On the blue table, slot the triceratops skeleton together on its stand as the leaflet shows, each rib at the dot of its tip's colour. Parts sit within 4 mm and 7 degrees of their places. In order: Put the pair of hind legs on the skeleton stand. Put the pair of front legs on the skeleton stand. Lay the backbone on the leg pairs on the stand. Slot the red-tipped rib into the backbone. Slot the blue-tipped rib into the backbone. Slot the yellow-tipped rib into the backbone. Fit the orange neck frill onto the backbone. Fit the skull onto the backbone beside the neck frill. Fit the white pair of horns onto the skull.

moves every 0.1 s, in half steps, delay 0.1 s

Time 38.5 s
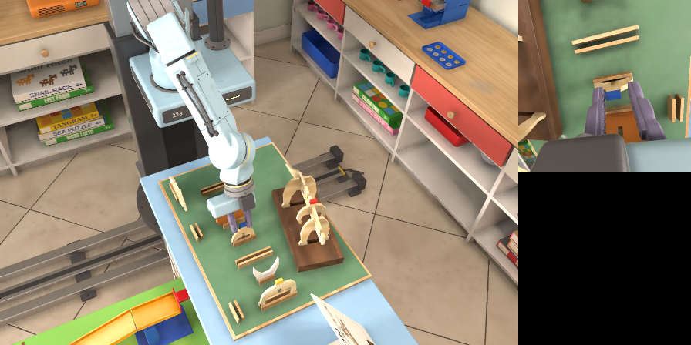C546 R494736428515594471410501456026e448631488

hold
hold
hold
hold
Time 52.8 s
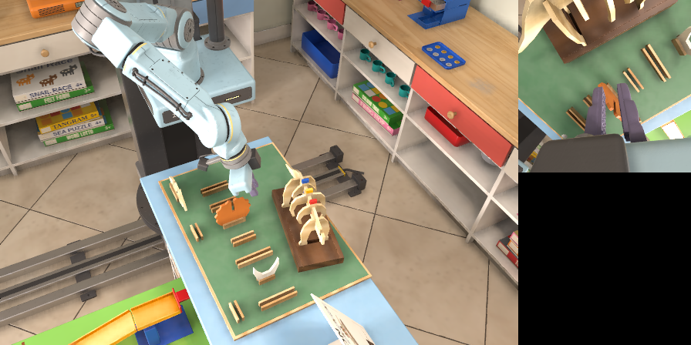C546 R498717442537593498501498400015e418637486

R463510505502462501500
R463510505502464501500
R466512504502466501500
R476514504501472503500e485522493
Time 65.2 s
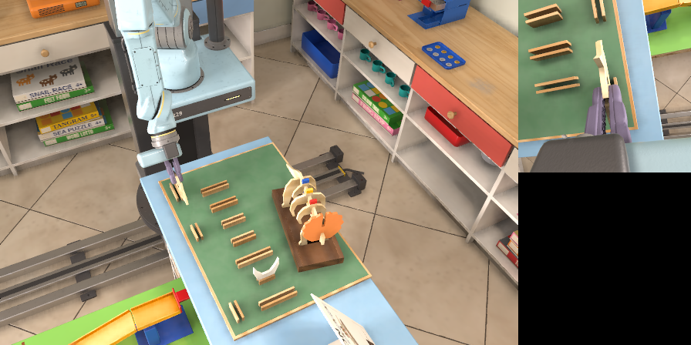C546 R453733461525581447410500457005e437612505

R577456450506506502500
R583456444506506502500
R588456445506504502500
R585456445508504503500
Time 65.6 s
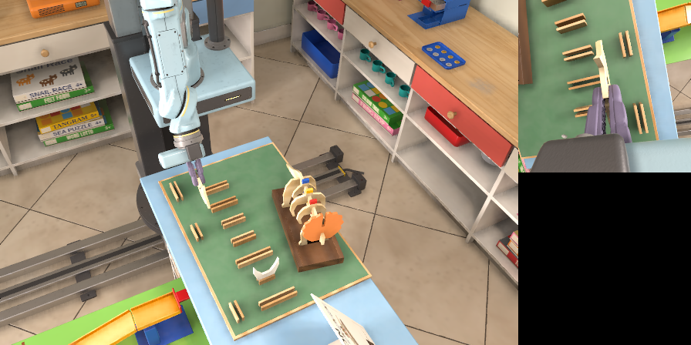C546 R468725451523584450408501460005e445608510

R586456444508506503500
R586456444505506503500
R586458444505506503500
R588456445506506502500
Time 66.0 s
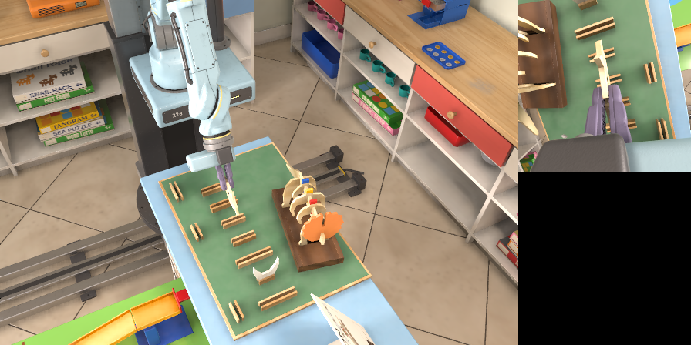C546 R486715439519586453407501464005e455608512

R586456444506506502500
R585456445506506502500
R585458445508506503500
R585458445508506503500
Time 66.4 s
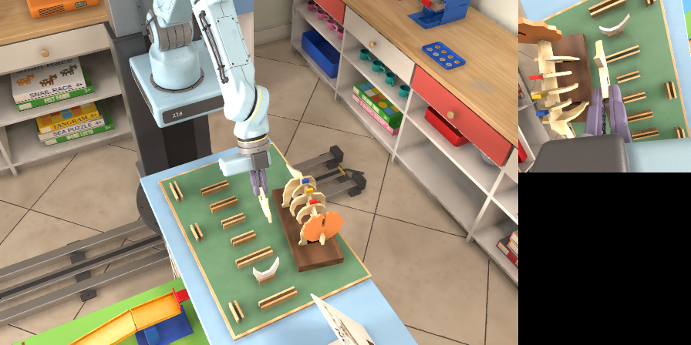C546 R506706428516589457405502468005e465613510

R585458445506506502500
R580462449506504502500
R571466453506504502500
R560474458504504500500
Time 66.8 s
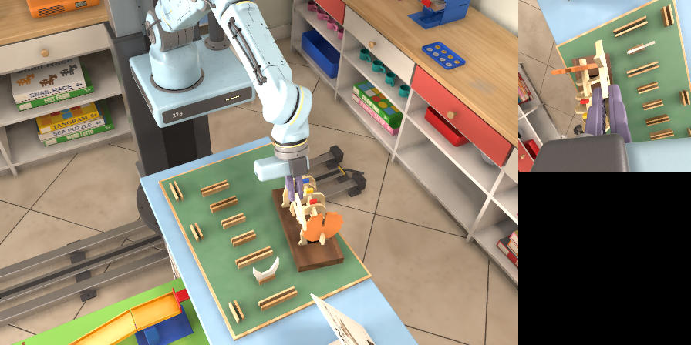C546 R523697416513592462404502472005e476623504

R549486468503504502500
R541496474503504502500
R538498474506504502500
R534506477506502502500
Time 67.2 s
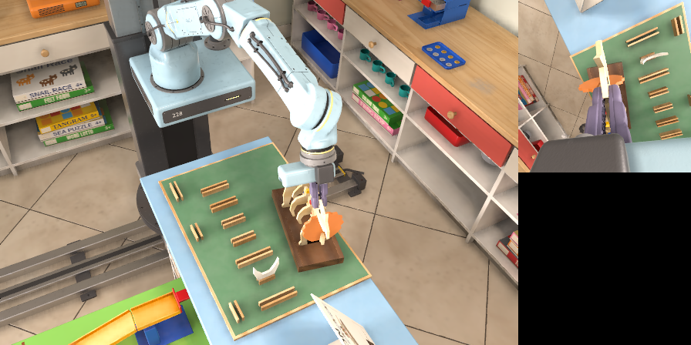C546 R534694410510593465403501475005e484637497

R528522482505502503500
R518532490505502503500
R508520495
R501504498
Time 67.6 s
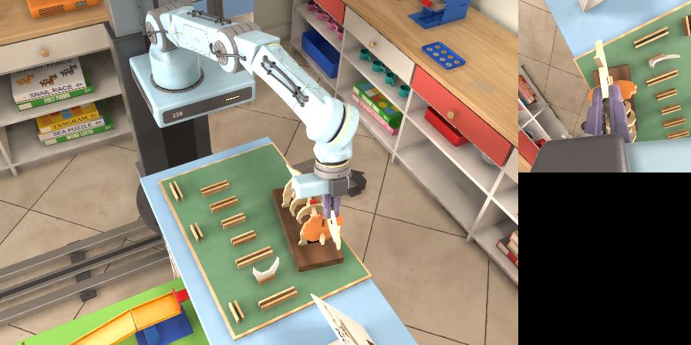C546 R539699407507595469403500477005e490655491

hold
hold
R500502500502500501500
hold
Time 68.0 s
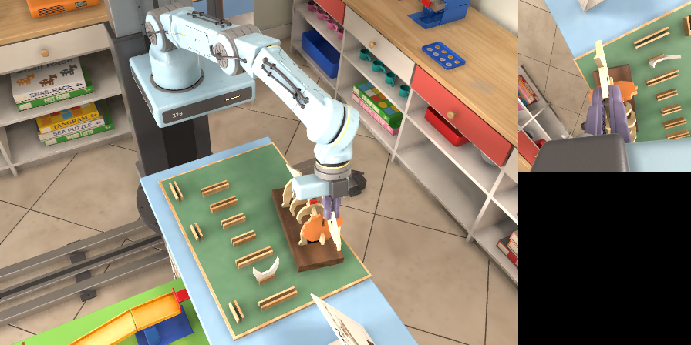C546 R539699406507595469403500477005e490656491

R501510498503500499500
R498516499503500499500
R498522499504500500500
R500520500
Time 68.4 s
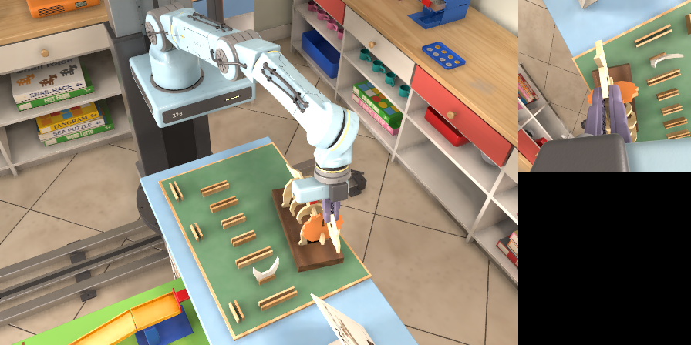C546 R539701406507595471403500477005e491659489

R500524500
R500526500
R500530500
R500534500
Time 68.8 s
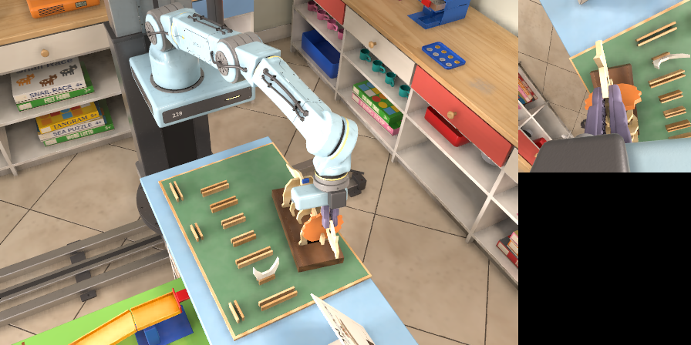C546 R539706406507596472403500477005e491660489

R500532500
R500534500
R500534500
R499526502
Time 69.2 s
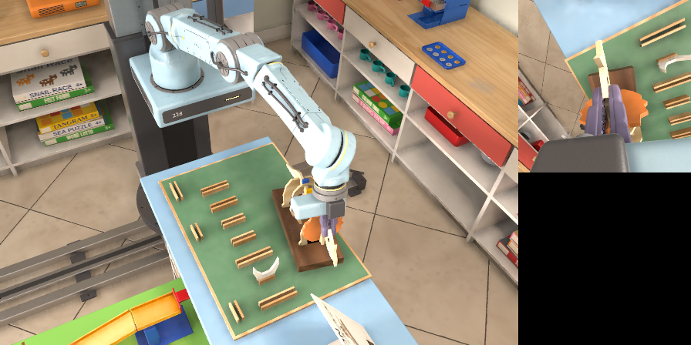C546 R539714406507596472403500477005e491660489

R499514502
hold
hold
R500502500502500501510
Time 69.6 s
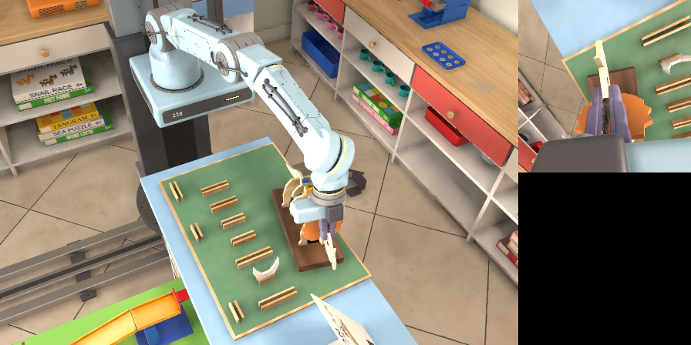C546 R539717407507596472403501477005e491660489

R500502500502500501507
hold
hold
hold
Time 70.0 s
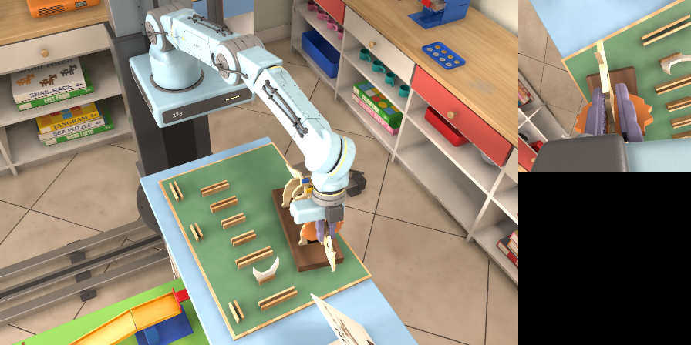C546 R539717407507596473403500477013e491661489

hold
R503498499
R503494499
R503478499
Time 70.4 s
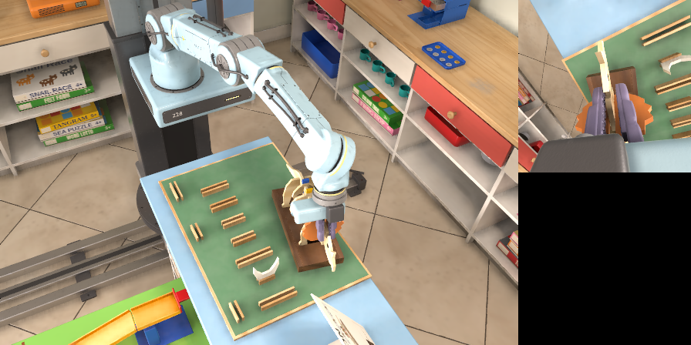C546 R539716406507596473403500477013e491662489

R498456499498498499540
R482448498494494498540
R463446495489490495540
R445468493487488494540
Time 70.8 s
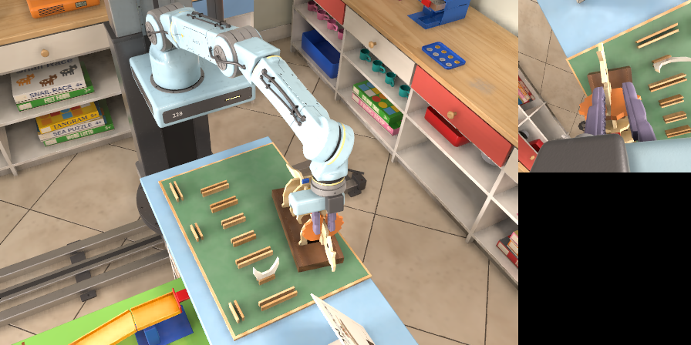C546 R537708406508595470403500474026e490657490

R438496493484486495538
R435514494484484495500
R432528494484484495500
R433548493484484495500
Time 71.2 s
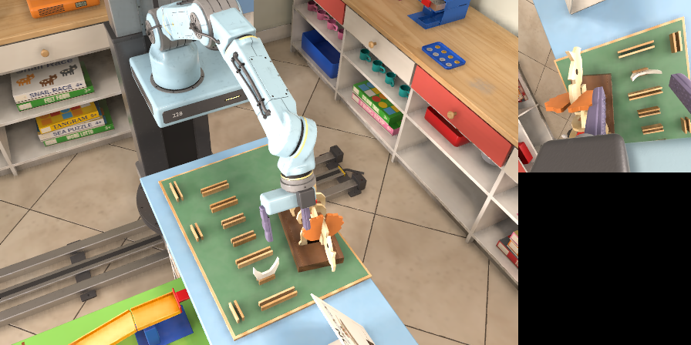C546 R523707404516590461407501463071e478638493

R451570495489488495500
R469578497492494497500
R488570500
R497550501500498500500
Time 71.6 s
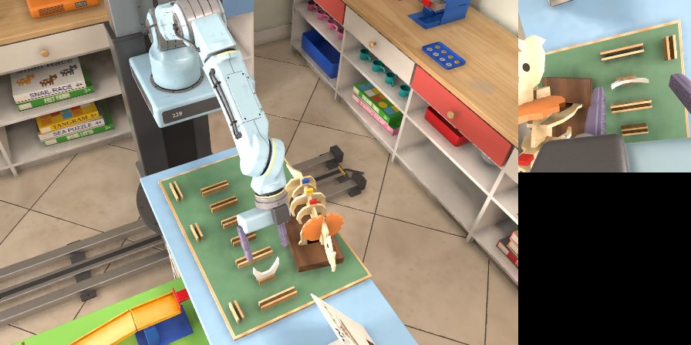C546 R514722403522587455410500456071e470637490

R498528499
R498510499
hold
hold
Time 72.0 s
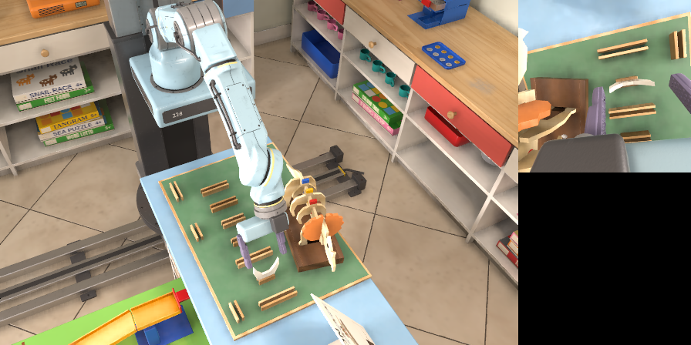C546 R514727403522587456410500456071e470640488

R501524498501502498500
R501546498
R498556499
R496546500
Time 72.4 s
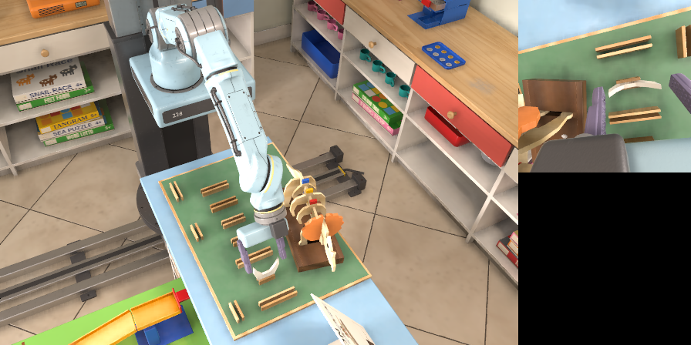C546 R514733403522587456410501457071e470643486

R496526500
hold
R500500500
R500500500500500500460
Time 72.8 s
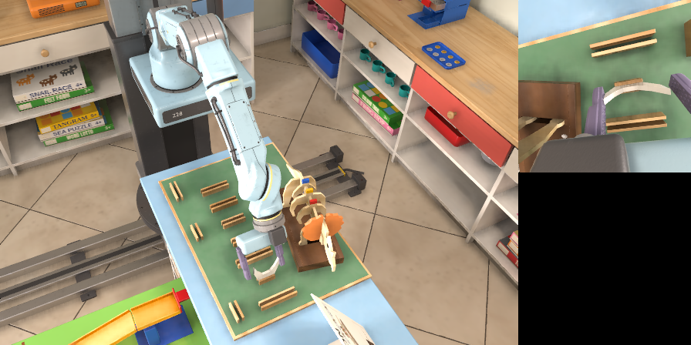C546 R513738403522587456410501457071e471647485

R500500500502500501460
R500500500500500500460
R500500500500500500490
R500500500500500500490
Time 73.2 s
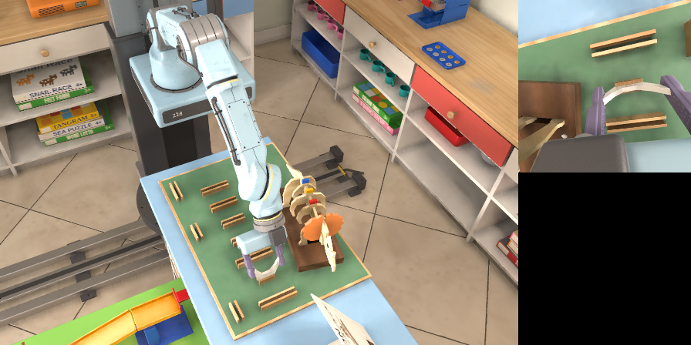C546 R513738403522587456410501457061e471647485

R500500500500500500490
hold
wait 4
R500482500
R503462499
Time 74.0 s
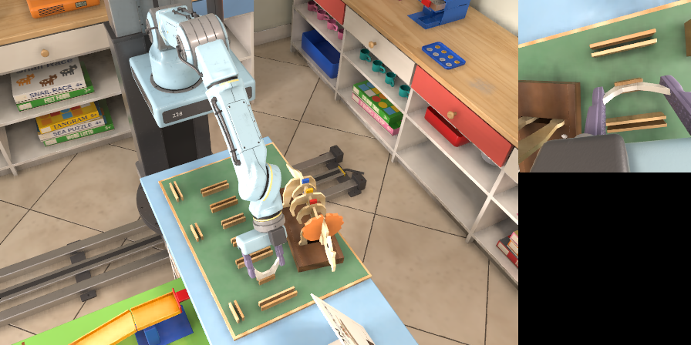C546 R513738403522587456410501457061e471647485

R504444500
R509438501
R523424501502504501500
R539414502502508501500e518474524
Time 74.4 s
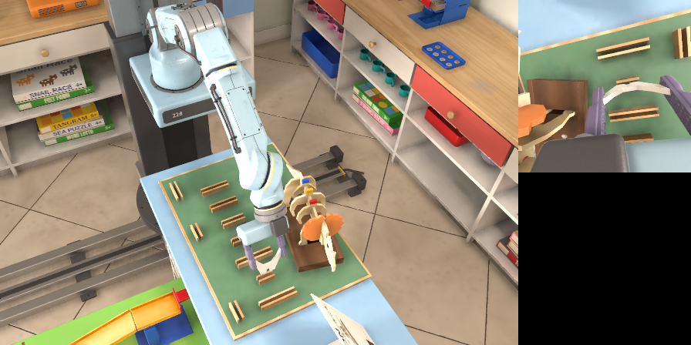C546 R514728403522587456410501457061e470641487

R556416502502510501500e531486522
R563422502503512502500e545498522
R574430503504512500500e555514518
R577436502504512500500
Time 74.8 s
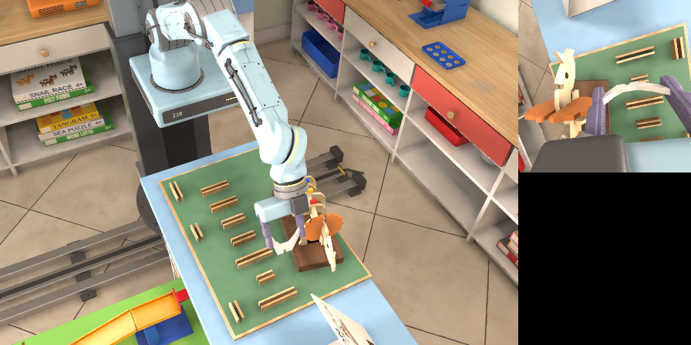C546 R525710404518588456407501463061e477637493

R572448503503512502500
R563460502503512502500
R554476501503510502500
R541498503503508502500
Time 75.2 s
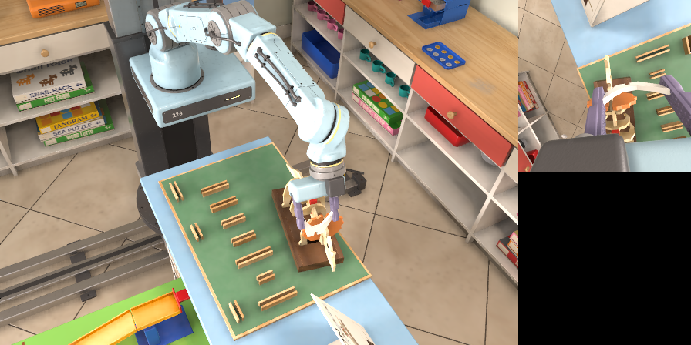C546 R540698405513590458404501472061e489646494

R527512503503504502500
hold
R501502498502500501500
hold
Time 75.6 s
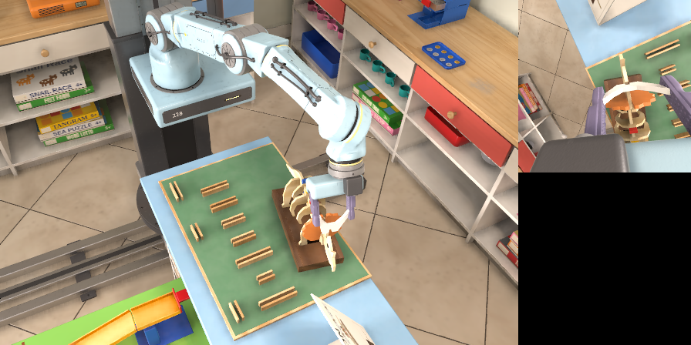C546 R546698405510591459403500476061e494657492

R501502498
hold
hold
R499506502500504500500
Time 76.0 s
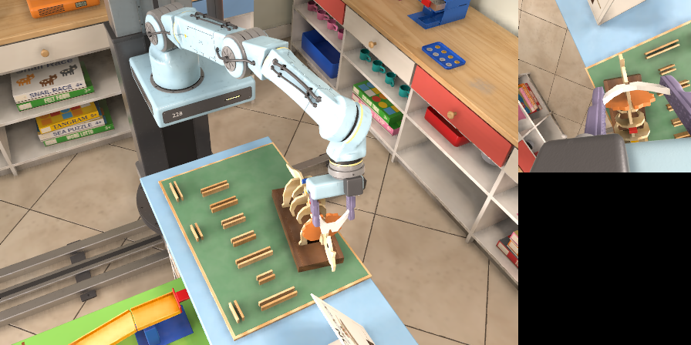C546 R546698405510591460403500476061e494659492

R499512502500508500500
R501516503500506500500
R499520502502504501500
R498524503
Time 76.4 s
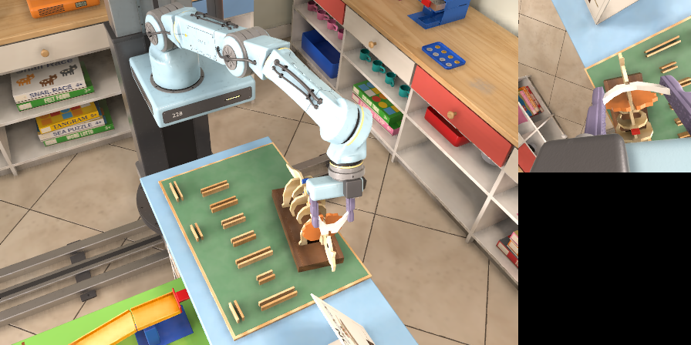C546 R546701405508591459402500480061e495658492

R499530502
R501528503
R501526503
R499516502
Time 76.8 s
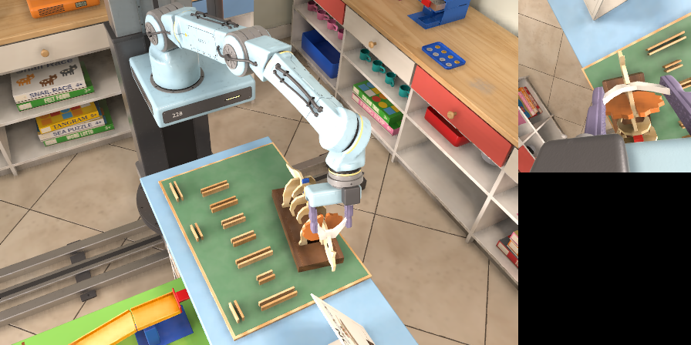C546 R546706406508591460402500480061e495658493

hold
hold
hold
R500500500500500500510
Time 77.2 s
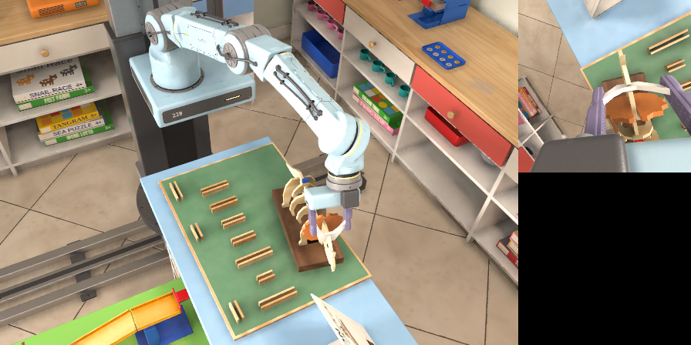C546 R546708406508591460402500480061e495658493

R500500500500500500508
hold
hold
hold
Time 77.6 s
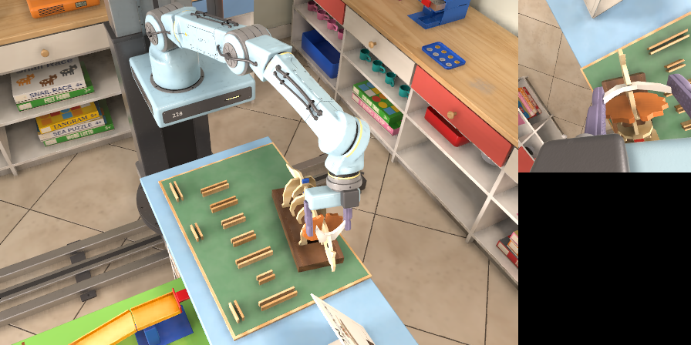C546 R546708406508591460402500480069e495658493

hold
R502500501
R504496500
R504478500
R500460500
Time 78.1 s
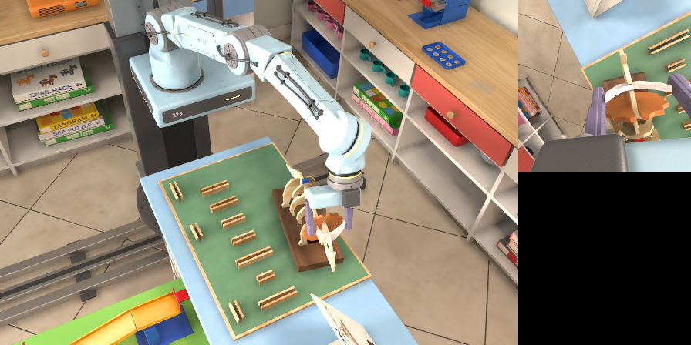C546 R547707406508591460402500481069e495658493

R499440502498500499500
R496432502497500498503
R490440515497500498500
R482456529
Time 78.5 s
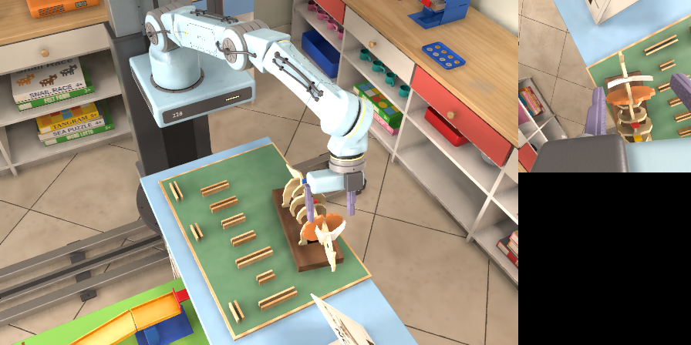C546 R545694407509590458402501481072e494651495

R476462537498498499500
R470468547
R461474561502500501500
R456478569503502502500
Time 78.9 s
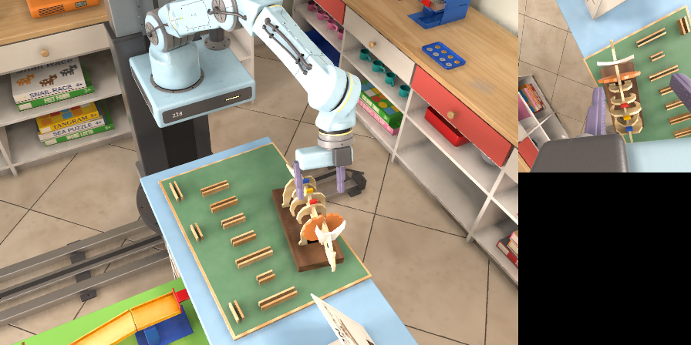C546 R540687416510590458402501480072e490635502

R452480571503502502500
R454484568503500502500
R464490553503500502500
R477494533
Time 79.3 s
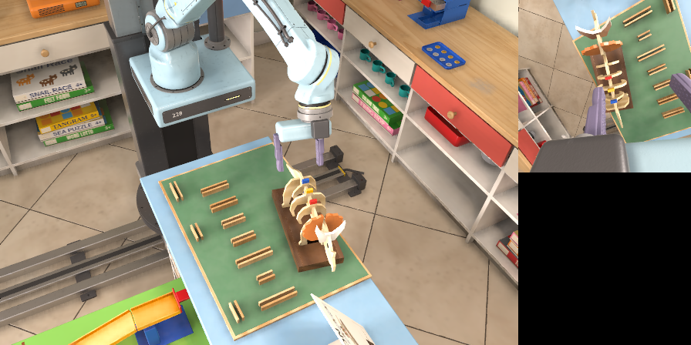C546 R530683430509591459402500480072e482617515

R490498515
R498500503502500501500
hold
hold
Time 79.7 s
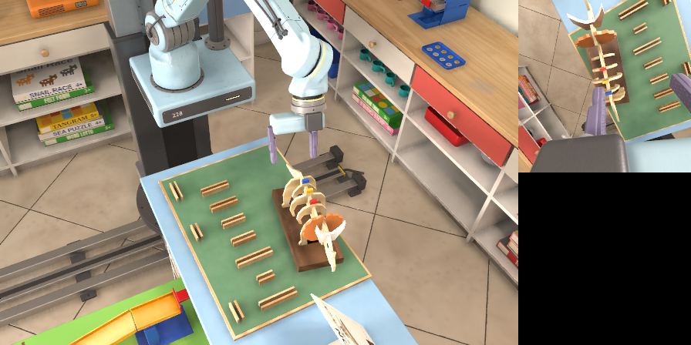C546 R528683433508591460402500481072e480613518

hold
hold
hold
hold
